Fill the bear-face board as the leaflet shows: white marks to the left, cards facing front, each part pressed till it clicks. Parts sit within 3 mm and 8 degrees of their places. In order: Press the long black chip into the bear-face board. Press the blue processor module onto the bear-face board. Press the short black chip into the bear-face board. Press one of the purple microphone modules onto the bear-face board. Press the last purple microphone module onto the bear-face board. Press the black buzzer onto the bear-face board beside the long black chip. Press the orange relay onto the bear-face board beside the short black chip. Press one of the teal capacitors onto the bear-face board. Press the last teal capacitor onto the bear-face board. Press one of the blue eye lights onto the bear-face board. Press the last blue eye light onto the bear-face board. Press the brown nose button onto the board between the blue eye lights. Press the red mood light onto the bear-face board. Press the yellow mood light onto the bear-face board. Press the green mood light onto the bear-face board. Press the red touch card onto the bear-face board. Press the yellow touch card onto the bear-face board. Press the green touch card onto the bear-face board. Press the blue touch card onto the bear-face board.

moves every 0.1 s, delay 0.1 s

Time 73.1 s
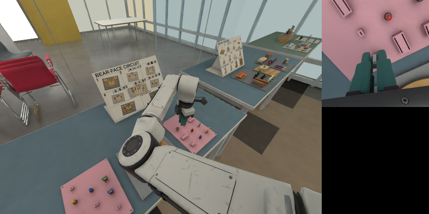C542 R526627360500600500520500402011e487572285

R478495472500539500500e479490473
R478496472500539499500e479489472
R478496472499539500500e481488473
R479497472499538500500e483488472
R479498472499538500500e484488471
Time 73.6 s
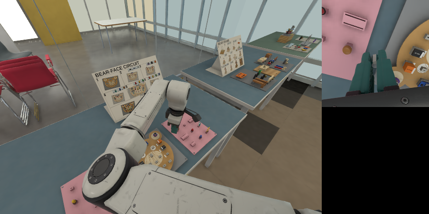C542 R515625345500600500451500413011e476566270

R478499472500539500500e485488470
R478499473500539500500e486487470
R479500472500539500500e488487469
R479500472500539500500e489486468
R478501472500539500500e490484469
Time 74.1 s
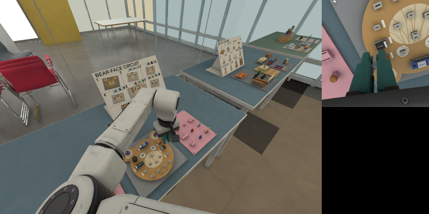C542 R504625330500600500406500465011e470559253

R479502472499538500500
R479502473499538500500
R479503473500539500500
R478504472500539500500
R479506473500537500500e498487471
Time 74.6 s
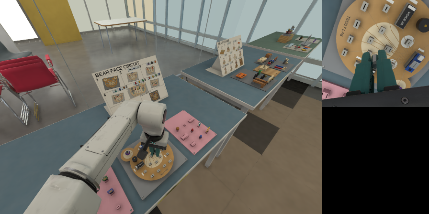C542 R493626316500600500406500534011e467552237

R481508476500534500500e499488475
R485510480500528500500e500492480
R488512485500521500500
R494512491500512500500
R498510497
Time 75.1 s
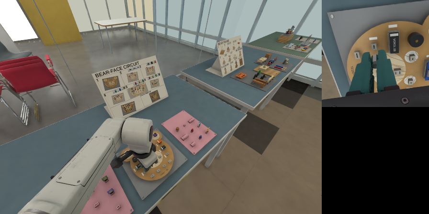C542 R484631305500600500434500575011e467550227

R500506500
hold
R500500500
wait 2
R500500500500501500500
R500501500
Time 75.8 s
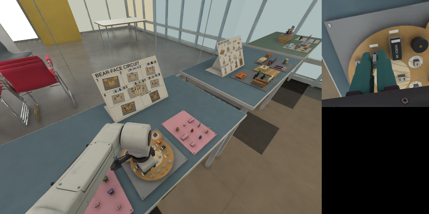C542 R484634305500600500436500576011e467551228

R500503500
R501504500
R501505500
R500506500
R500507500
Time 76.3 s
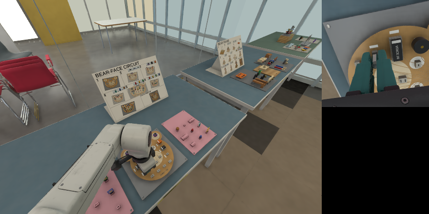C542 R484635305500600500436500577011e467552228

R500508500
R500507500
hold
hold
R500502500501500500510
R500500500501500500509
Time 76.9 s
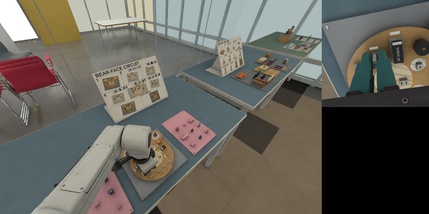C542 R484636305500600500436500577011e468552228

R500499500
hold
hold
hold
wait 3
R500495500
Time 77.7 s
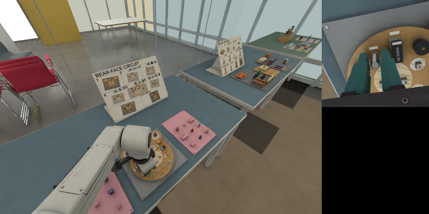C542 R484636305500600501436500577020e468552227

R501488500500500500508
R502482501
R505479505
R515480514
R526483523e496493531
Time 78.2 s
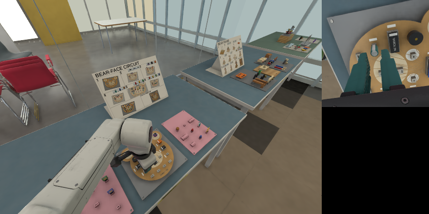C542 R487627307500600501436499577020e467549230

R534487530
R538490534
R540493535
R540495536
R540496536e510503553
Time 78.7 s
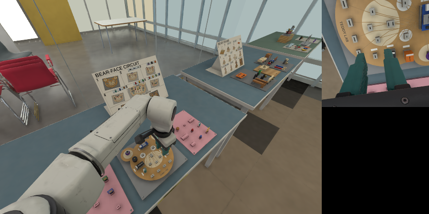C542 R506622325500600501436500577028e467550253

R540498536
R540498536500499500500
R540500535
R540501536500500500500e523504549
R540502535e526503548
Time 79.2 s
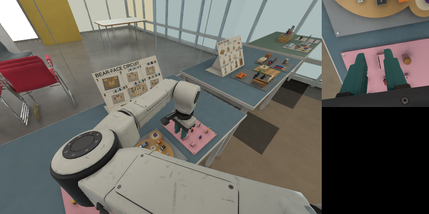C542 R527622344500600500436500576028e476552281

R540503536e528503545
R539504535e531506542
R539506535e533505540
R537509533e534506536
R531512528e531507529
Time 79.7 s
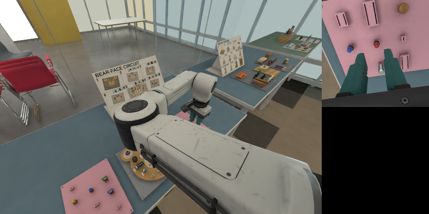C542 R547625363500600500436500577028e492554303

R524514521e525507520
R514513512
R506510505
R500506501
R500502500
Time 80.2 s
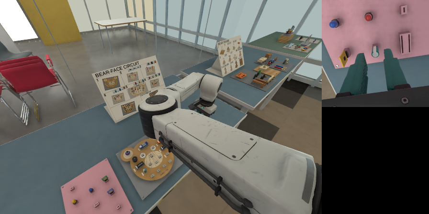C542 R554631369500600500436500577028e500558309

hold
hold
R500505500
R500511500
R500514500
R500514500
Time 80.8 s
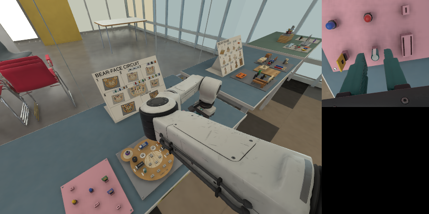C542 R554635369500600500436500577028e501560308

R501511499
R501508499
hold
hold
hold
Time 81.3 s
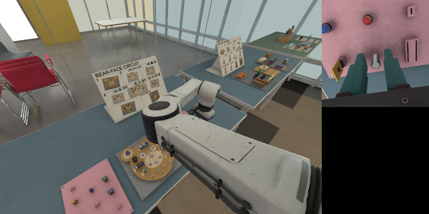C542 R554639369500600500436500577028e501562308

R500500500500500500472
hold
hold
R500499500
hold
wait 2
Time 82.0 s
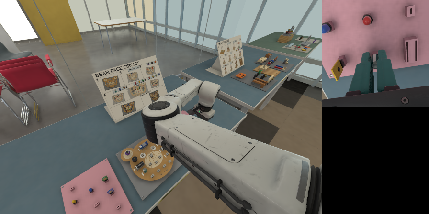C542 R554639369500600500436500577011e501562308

hold
R500500500
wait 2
R500496500
R500491500
R498484499
R495479495
R485478485e480486489
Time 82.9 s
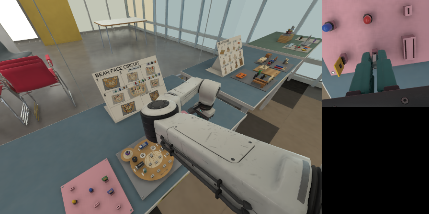C542 R554634369500600500436500577011e499559307

R474481475e470487478
R465486467e465491468
R461490463e464494461
R459494461e465495456
R458497460e468496453
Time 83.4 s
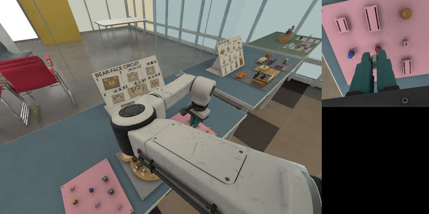C542 R538626354500600501436499577011e482554290

R458499460e472496452
R458501460e475496450
R459504462e479496450
R461507464e484498452
R468511470e489499460
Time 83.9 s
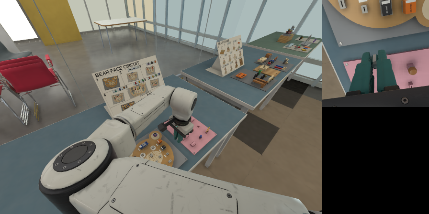C542 R516627333500600500436500577011e470553263

R477513477
R487513487
R495512495
R499508499
hold
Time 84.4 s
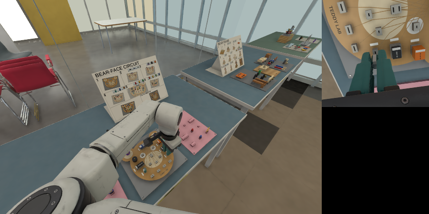C542 R508633324500600500436500577011e468555255

hold
hold
R501501500
R501502500
R500504500
R500505500
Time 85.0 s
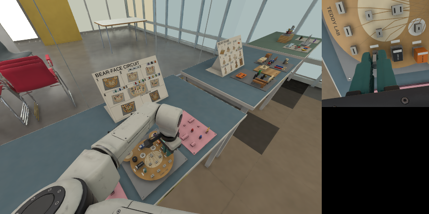C542 R508634324500600500436500577011e469555255

R500506500
R500507500
R500508500
hold
hold
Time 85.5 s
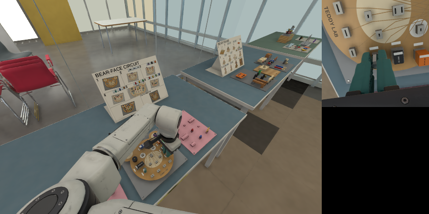C542 R508636324500600500436500577011e469556255

hold
R500501500500500500510
R500500500500500500509
R500499500
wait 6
R500495500
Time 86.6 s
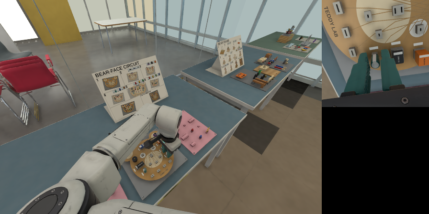C542 R508636325500600500436500577020e469556255

R500489500500500500505
R498482499
R495479497
R483481491
R471484486e493483475
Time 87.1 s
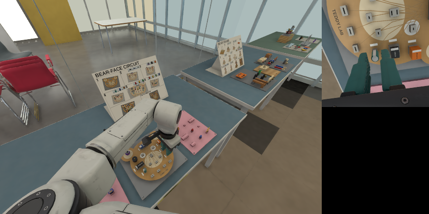C542 R505628323500600500436500577025e467551251

R460488481
R455491478
R453494476
R453496476
R452498477e501491469
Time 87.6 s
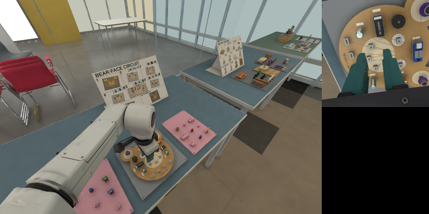C542 R482623311500600500436500577025e466546233

R452499477e502492472
R452500476e503495474
R452501476e503496478
R452503477
R453504477
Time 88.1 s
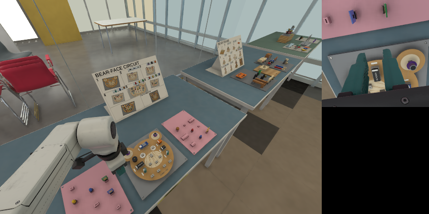C542 R457624299500600500436500577025e467543220

R453507477
R455509478e503503491
R463512482
R473513486
R484514492
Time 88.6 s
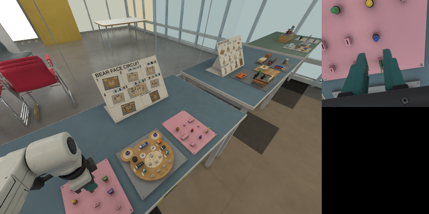C542 R436629288501600500436501577025e469546216

R493511497
R499506500
hold
hold
R500507500
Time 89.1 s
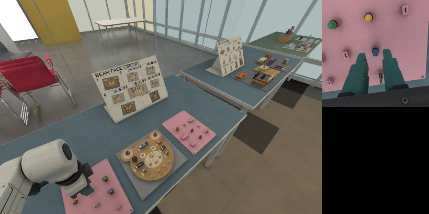C542 R434632287500600500436500577025e469548217

R500515500
R501516500
R501511500
R500506500
hold
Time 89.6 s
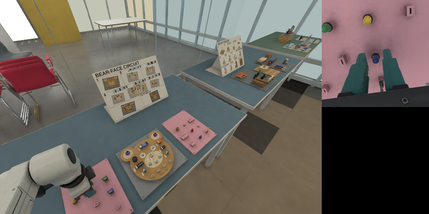C542 R434638287500600500436500577025e470552218

hold
R500499500500500500475
hold
hold
hold
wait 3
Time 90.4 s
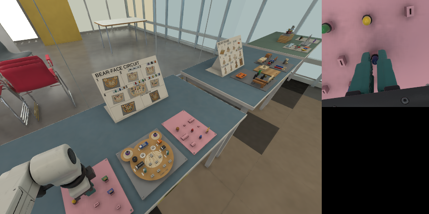C542 R434638287500600500436500577009e470552218

hold
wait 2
R501496500
R501492500
R501485500e498488497
R503479502
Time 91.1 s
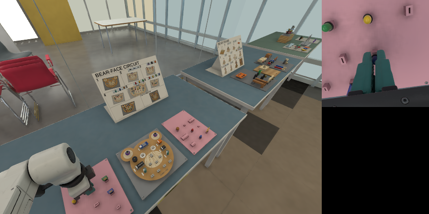C542 R434635287500600500436500577008e469550217

R513477510
R524478519
R534483527
R539489530e495493517
R542494532e495495521
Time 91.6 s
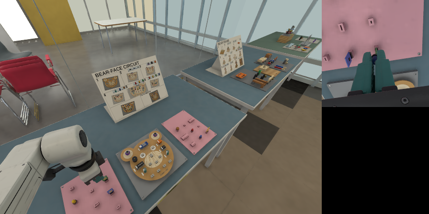C542 R447625298500600500436500577008e467544221

R543497532e496500524
R543501533e497504526
R542503533e498506530
R541506532e499507532
R538508529e500507532
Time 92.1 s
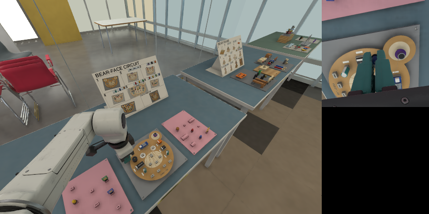C542 R469627315500600500436500577008e466546236

R532512523
R522514517
R512513509
R504510503
R500506500
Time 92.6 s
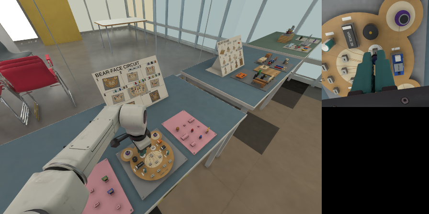C542 R479633323500600500436500577008e466551245

hold
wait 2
R500500500
R500501500
R501503500
R501504500
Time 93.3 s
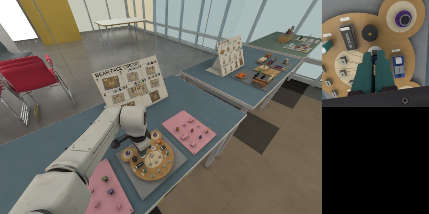C542 R479634323500600500436500577008e467552245

R500505500
R500506500
R500507500
R500508500
hold
